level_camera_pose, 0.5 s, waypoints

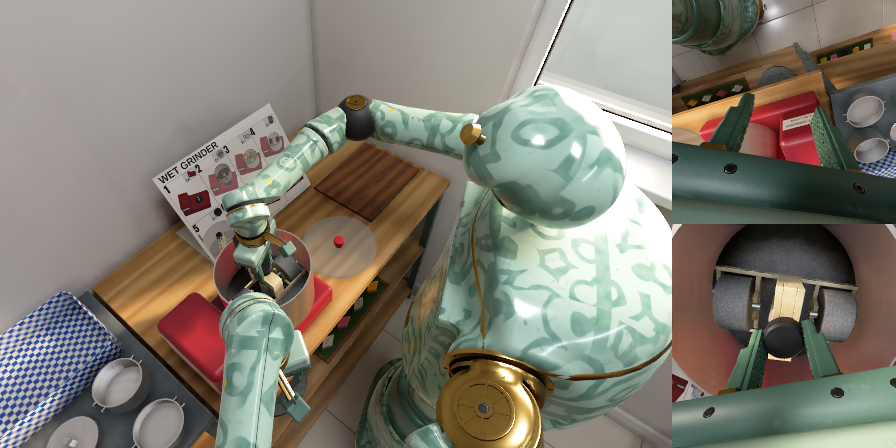R -170 755 473, 0 100 0, -29 0 -96, 36. L -100 657 190, -1 100 0, -93 -1 -37, 58. Base. Camera 968, 0 78 62, 100 0 0
R458689368500600500471500404036 L475664297499600500407499463058 B500500500

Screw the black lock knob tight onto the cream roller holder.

R457689368501600500471501404000 L475664298499600500407499463058
